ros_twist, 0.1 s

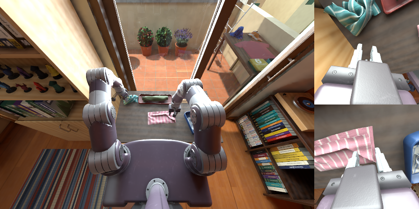R 451 -141 51, -1 1 -100, 2 -100 -1, 46. L 546 282 140, 9 0 -100, -64 -77 -6, 26. Base. Head 0 57. Camera 13 1 894, 54 0 -84, 0 -100 0

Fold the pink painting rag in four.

right_twist: {linear: {x: 0.011, y: 0.016, z: -0.045}, angular: {x: 0.04, y: -0.02, z: 0.00}}
right_gripper: {position: 0.046}
left_twist: {linear: {x: 0.000, y: 0.000, z: 0.000}, angular: {x: 0.00, y: 0.00, z: 0.00}}
left_gripper: {position: 0.026}
cmd_vel: {linear: {x: 0.000, y: 0.000}, angular: {z: 0.00}}
head: {pan: 0.00, tilt: 0.00}
